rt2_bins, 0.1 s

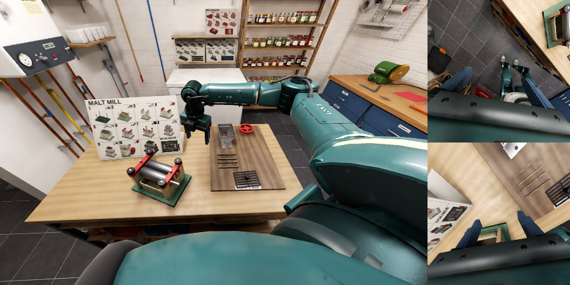R 526 -229 170, 6 -4 -100, -83 -55 -3, 78. L 298 271 368, 0 0 -100, 0 -100 0, 110. Base. Head -32 43. Camera 100 -44 572, 62 -39 -68, -53 -85 0

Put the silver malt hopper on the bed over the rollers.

0 135 108 125 124 125 142 7 128 128 128 128 128 128 0 128 128 128 128 128
